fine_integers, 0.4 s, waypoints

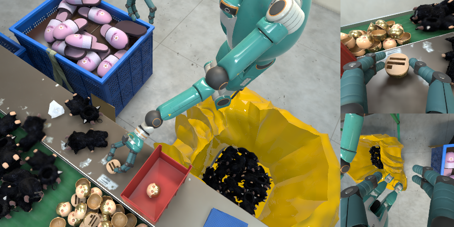R 523 86 1077, -9 30 -95, 68 -68 -28, 60, tips 0 -39 145, 12 38 147, -12 38 146. L 710 557 790, 75 52 -41, 49 -85 -18, 47, tips 0 32 146, 12 -31 146, -12 -32 147. Camera 616 922 1824, -14 -47 -87, -98 18 6
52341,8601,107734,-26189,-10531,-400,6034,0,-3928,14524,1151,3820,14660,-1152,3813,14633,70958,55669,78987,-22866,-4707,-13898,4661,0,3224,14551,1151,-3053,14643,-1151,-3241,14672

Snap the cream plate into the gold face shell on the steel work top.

52412,8309,107695,-26161,-10519,-402,6039,0,-3921,14526,1151,3842,14661,-1152,3791,14636,70986,55459,79042,-22852,-4683,-13878,2568,0,2236,14311,1151,-2241,14500,-1152,-2148,14468
